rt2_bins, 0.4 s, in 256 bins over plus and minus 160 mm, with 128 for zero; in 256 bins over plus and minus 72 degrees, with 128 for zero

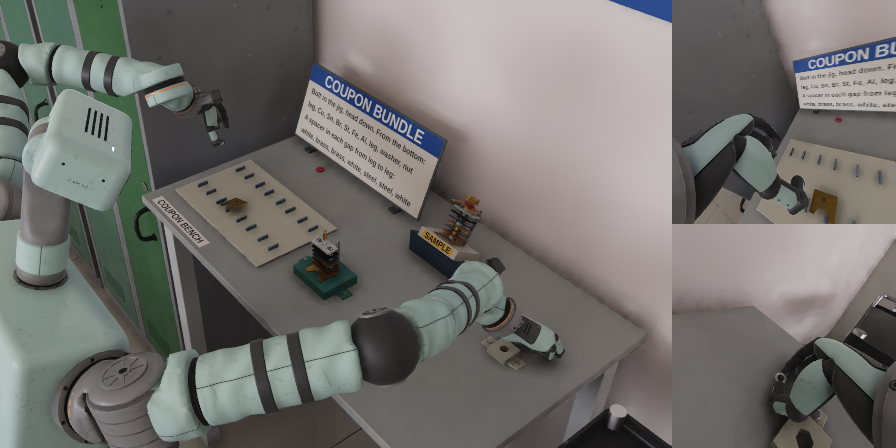R 753 -355 -9, 40 15 -91, 35 -94 0, 4, tips 15 27 90, 15 49 91, 5 36 58. L 567 313 154, 29 -24 -93, -64 -77 0, 35, tips 13 -7 94, 12 -72 94, 6 -37 62. Base. Camera -45 -854 937, 48 63 -61, 80 -60 0

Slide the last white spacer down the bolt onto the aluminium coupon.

0 128 129 138 128 128 128 248 128 127 129 128 128 128 128 129 128 128 128 128 128 128 128 144 128 128 128 128 128 128 128 128 128 128 128 128
